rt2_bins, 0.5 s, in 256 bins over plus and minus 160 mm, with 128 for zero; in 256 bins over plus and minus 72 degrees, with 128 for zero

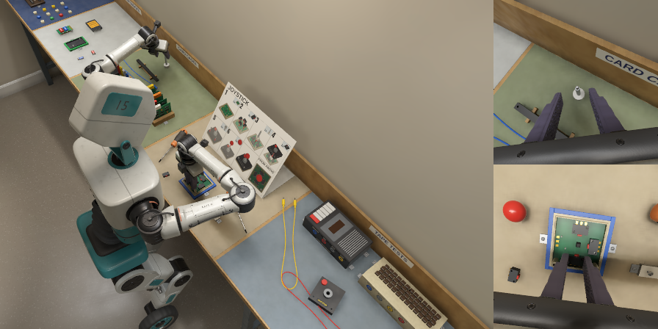R 302 -14 30, 0 0 -100, 9 -100 0, 27. L 539 710 94, 38 37 -85, 70 -72 0, 49. Base. Camera -99 -915 1483, 36 48 -80, 83 -55 5

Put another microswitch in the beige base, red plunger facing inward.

0 128 128 123 128 128 128 171 128 128 128 128 128 128 158 128 128 128
